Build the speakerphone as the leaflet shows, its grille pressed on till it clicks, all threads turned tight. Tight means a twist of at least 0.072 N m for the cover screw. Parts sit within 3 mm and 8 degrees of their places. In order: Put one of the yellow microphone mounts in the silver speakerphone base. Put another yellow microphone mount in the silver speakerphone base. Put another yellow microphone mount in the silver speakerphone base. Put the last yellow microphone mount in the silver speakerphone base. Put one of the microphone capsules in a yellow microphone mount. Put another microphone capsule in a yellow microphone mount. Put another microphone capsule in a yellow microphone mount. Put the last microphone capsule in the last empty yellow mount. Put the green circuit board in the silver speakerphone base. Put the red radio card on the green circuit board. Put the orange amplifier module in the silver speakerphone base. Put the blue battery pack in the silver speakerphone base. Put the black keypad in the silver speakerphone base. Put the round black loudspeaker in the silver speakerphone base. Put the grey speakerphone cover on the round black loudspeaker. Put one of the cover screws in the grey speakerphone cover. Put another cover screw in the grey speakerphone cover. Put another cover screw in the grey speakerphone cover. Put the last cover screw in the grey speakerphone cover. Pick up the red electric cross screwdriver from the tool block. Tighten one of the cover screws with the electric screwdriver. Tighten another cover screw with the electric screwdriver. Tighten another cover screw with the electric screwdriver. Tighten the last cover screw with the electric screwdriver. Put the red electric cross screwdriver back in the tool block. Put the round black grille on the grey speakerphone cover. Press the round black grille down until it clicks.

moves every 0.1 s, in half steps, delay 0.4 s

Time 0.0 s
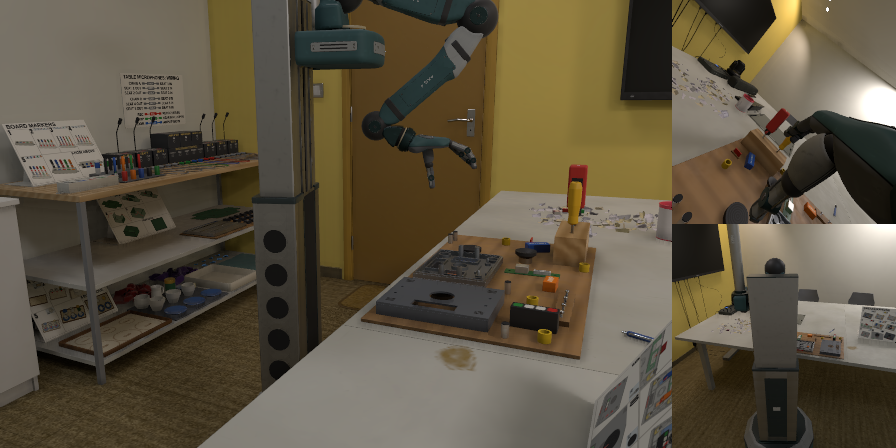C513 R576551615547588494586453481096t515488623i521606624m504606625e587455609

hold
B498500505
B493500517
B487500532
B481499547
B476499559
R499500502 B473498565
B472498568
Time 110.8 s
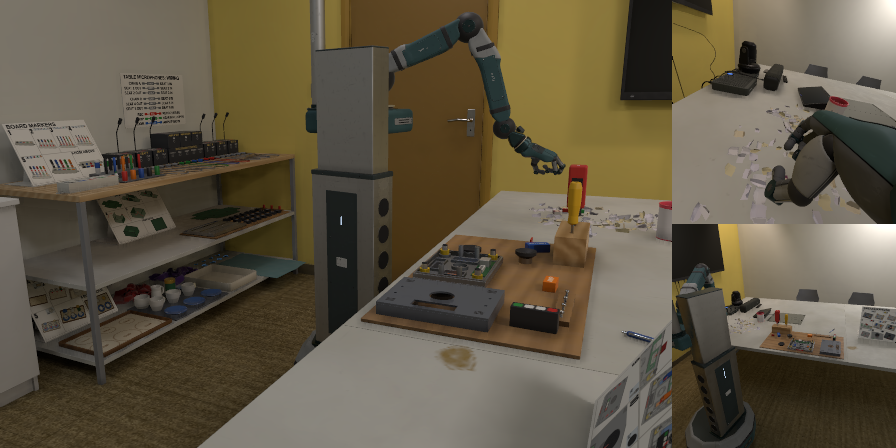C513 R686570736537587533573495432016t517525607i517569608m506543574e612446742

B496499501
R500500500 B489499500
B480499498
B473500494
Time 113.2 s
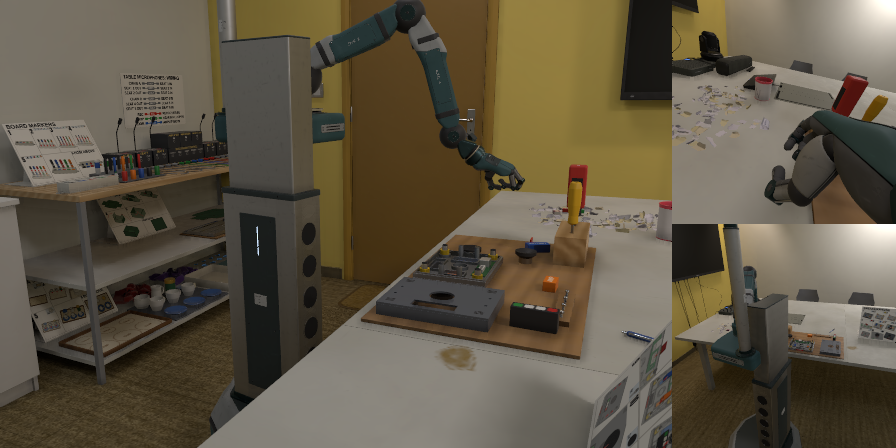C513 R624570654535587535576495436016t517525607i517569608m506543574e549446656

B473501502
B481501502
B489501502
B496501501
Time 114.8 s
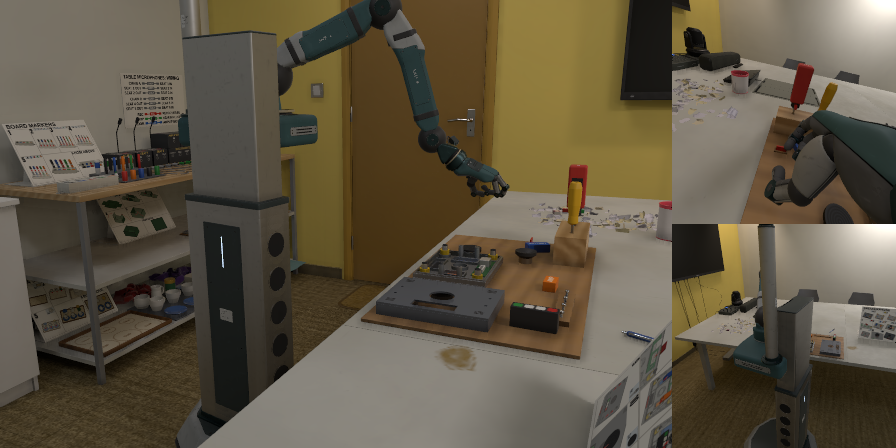C513 R606570630535587535577495436016t517525607i517569608m506543574e532446632

Rt498482500i504510500m501549516
Rt497491499i504504499m501528502
hold
hold
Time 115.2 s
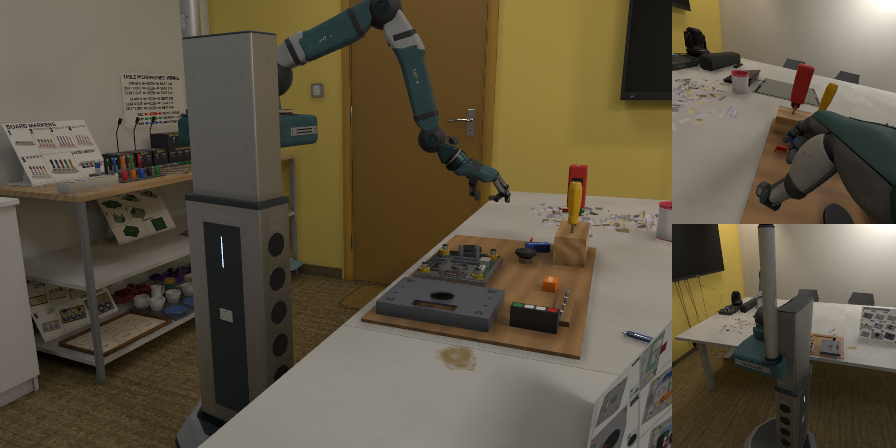C513 R606570630535587535577495436066t519501624i519598625m505566618e532446632

R504502498t499506501i500496501m500496500
R509504495497498500500t499516501i500485501m500488500
R512506492496498502500i500485501m500488500
R516508490495496503500t500512500i500489500m500488500
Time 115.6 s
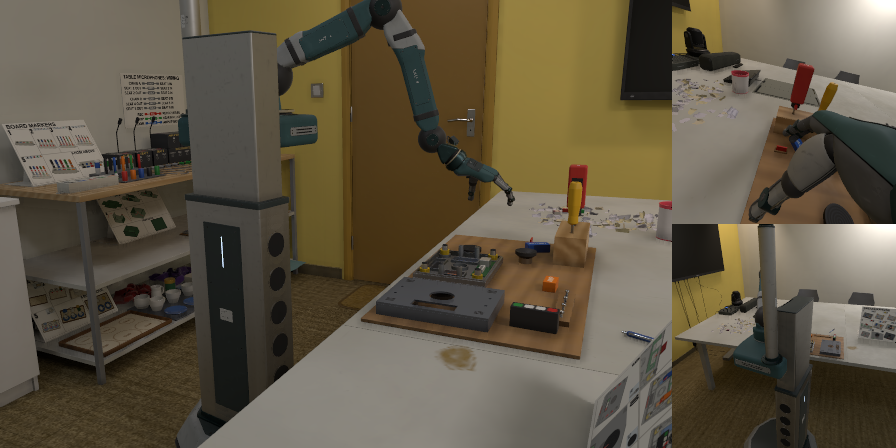C513 R606570630535587535577495436096t516488623i524605624m506605625e532446632

R518512486493496505500t500512500i500490500m500488500
R524514483493496505500t500514500i500489500m500488500
R531514481492494504500t500513500i500489500m500488500
R532516479491492505500t500511500i500488500m500488500
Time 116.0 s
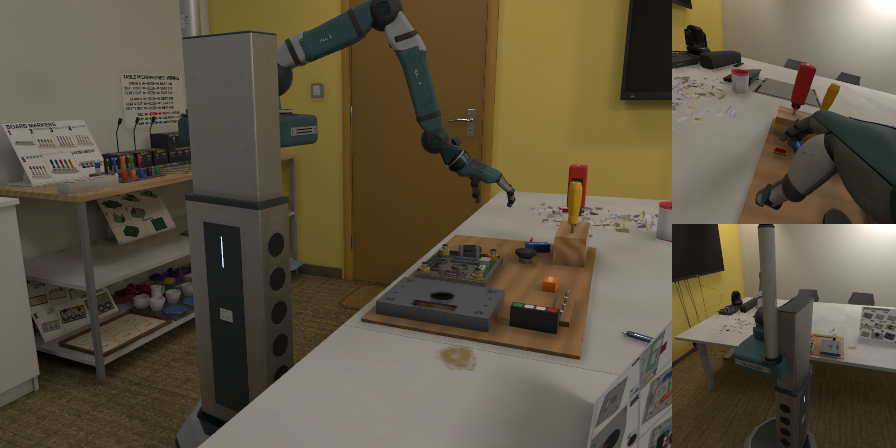C513 R608571629534588534578495437075t515503624i524591626m506594625e532447632

R534518476491492505500t500509500i500488500m500488500
R536520475491492505500t500509500i500487500m500488500
R534518476491492505500t500509500i500494500m500489500
R533516478491492505500t500503500i500494500m500495500
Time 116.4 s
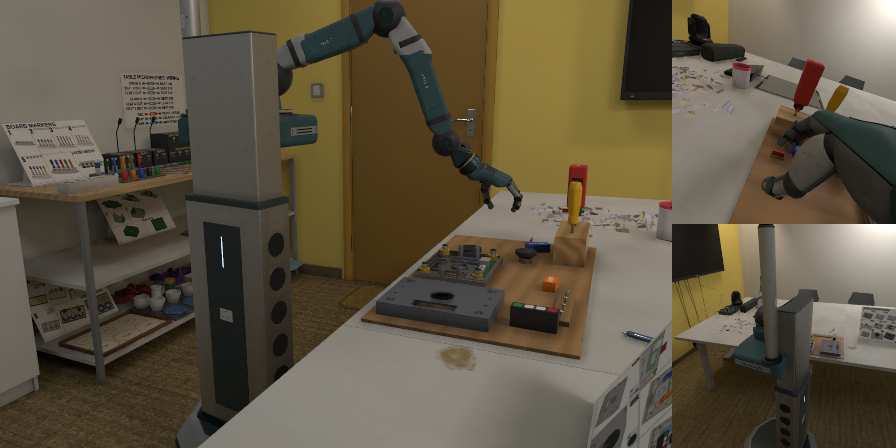C513 R614575625529591530580494441047t515517624i524578626m506580625e534451630

R529518480491492505500t500504500m500496500
R526518480493494505500t500501499i500497499
R524516483495494503500t501506499i499496499m500496499
R522514485495494503500t500502499i500498499m500499499
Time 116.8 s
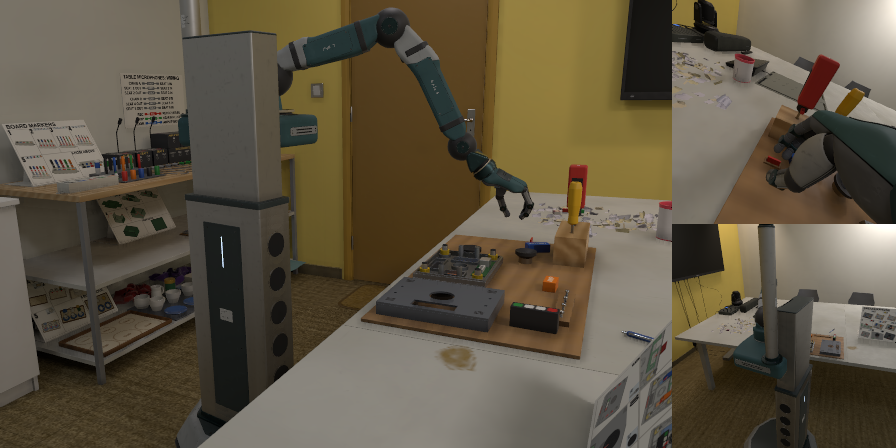C513 R621579620522594525584494446023t515527625i524566626m506565625e536458628

R518514486495496503500t501506499i500497500m500498499
R516514487496496502500t500498501i500501501m500501501
R513514490496496502500t500502500i500499500m500499500
R511512493t500498501i500502500m500501501
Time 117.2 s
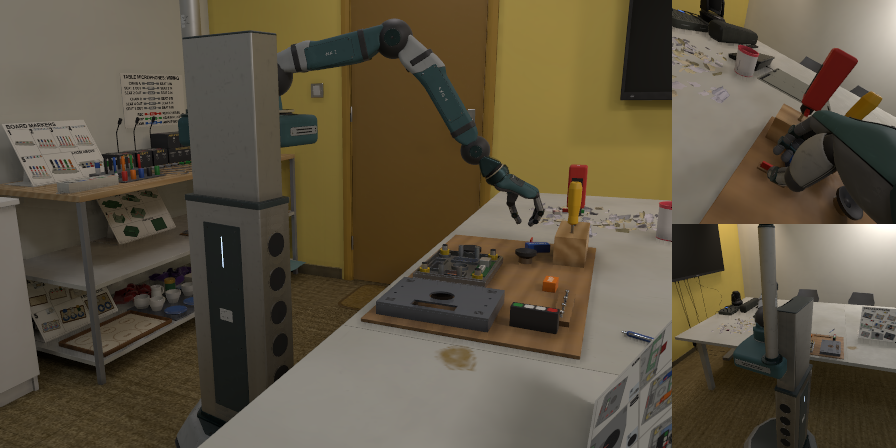C513 R627583616518596521587495451015t515531624i523561625m506562625e538465627

R504510495
R502508497498498499500
R501508498
R500508500500500500500
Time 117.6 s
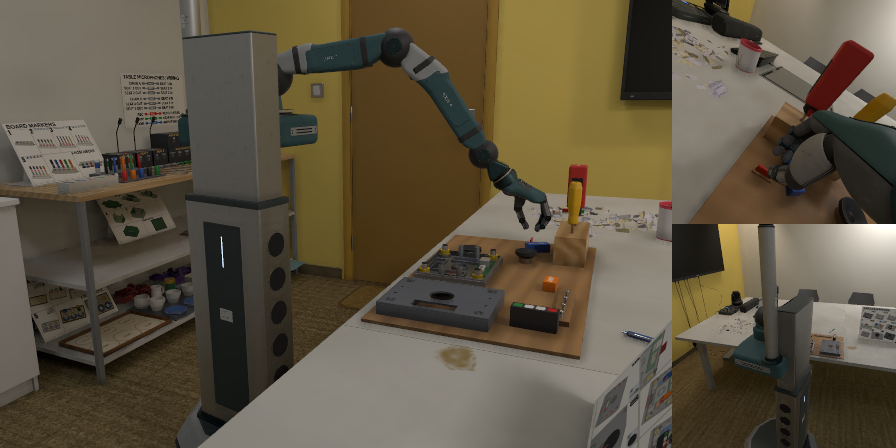C513 R631586614515597518589495454014t515532624i524560625m506561625e539470626

hold
hold
hold
R501506508500498500500
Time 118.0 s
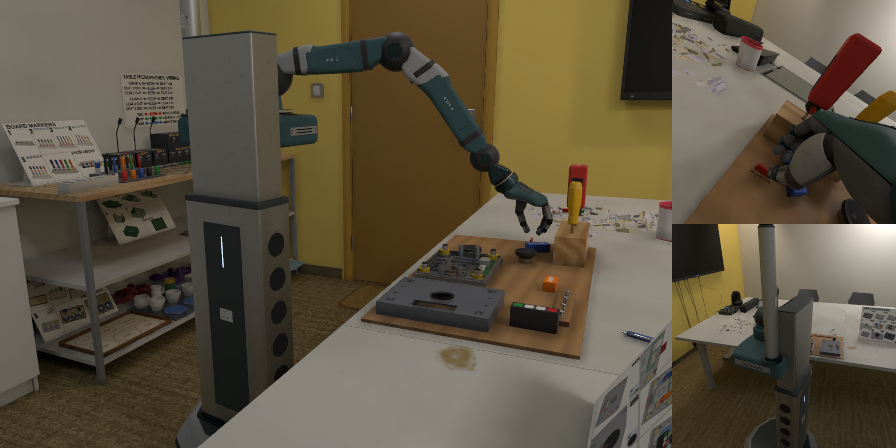C513 R631588613515597517589495454016t515531624i524562625m506562626e540473625

R502514514
R501522508
R500528503
R499524502
R500516500
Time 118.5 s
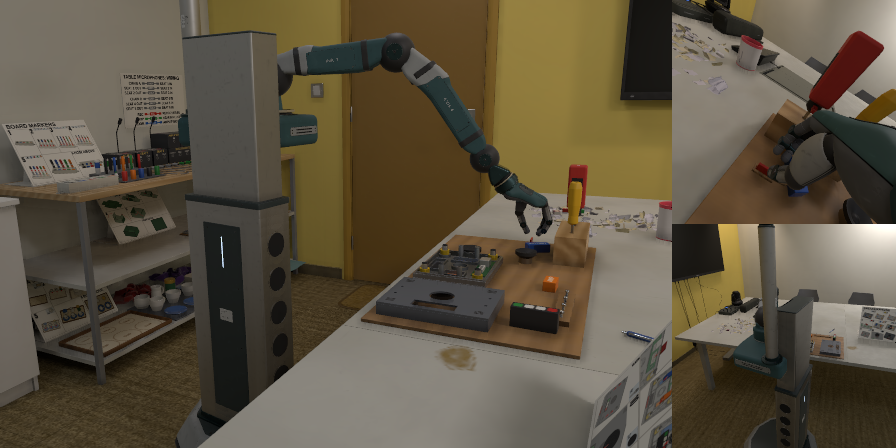C513 R631589614515597518589495455016t515531624i524562625m506562626e540474626

hold
hold
hold
hold
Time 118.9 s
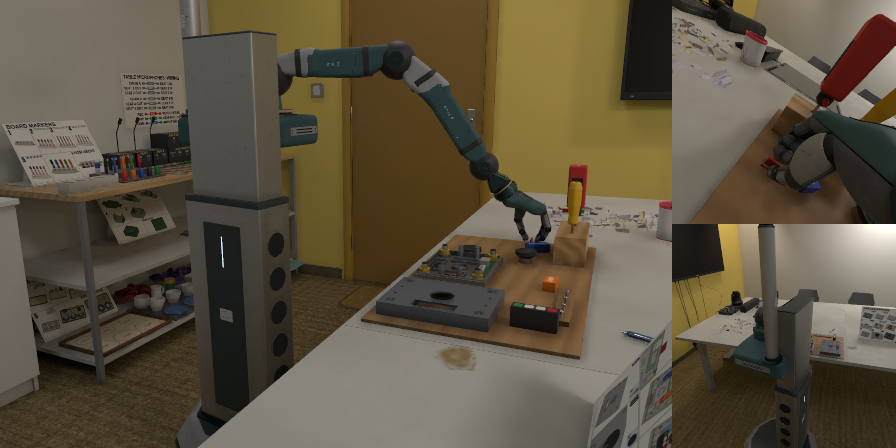C513 R631594615515597518589495455016t515531624i524562625m506562626e540478626

Rt500505500i500495500m500494500
hold
Rt500505500i500495500m500494500
Rt500505500i500495500m500494500
Rt500505500i500495500m500494500
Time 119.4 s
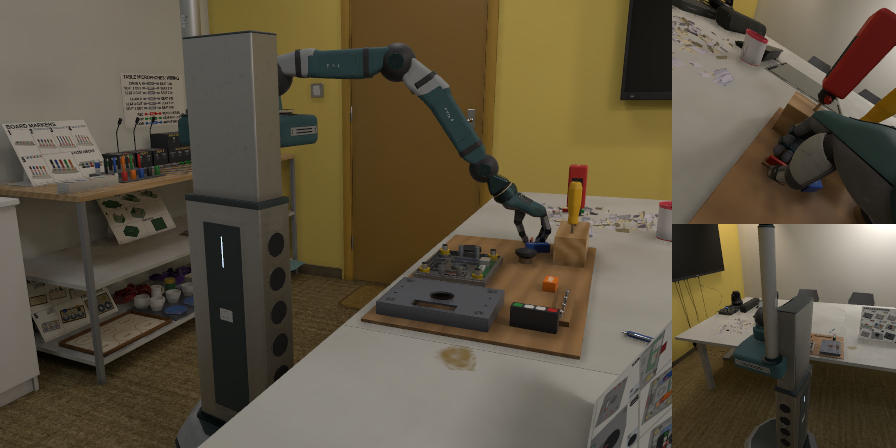C513 R631595615515597518589495455016t515531624i524562625m506562626e540479626

Rt500505500i500495500
R500496500t500503498i500499499m500498498
R499486502t500509496i499497498m500495496
R500476497t501515494i498494497m500493495
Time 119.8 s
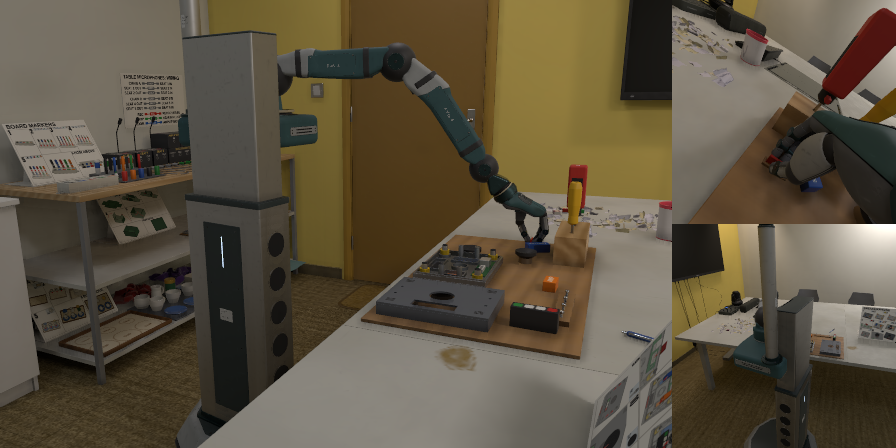C513 R631595615515597518589495455003t516537625i524556626m506554626e540479626

R499468489t501516494i498493497m499493496
R496462476500504500500m499493497
R493460464502506501500
R491462460502506501500
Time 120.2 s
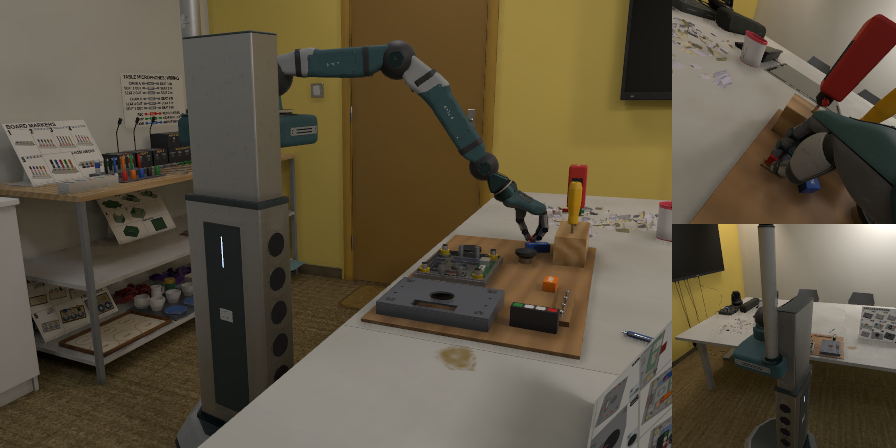C513 R631593615515597518589495455000t516539624i524554625m506553625e540478626

R493468464500506500500
R494476472500504500500
R498484480
R497492488499502502500
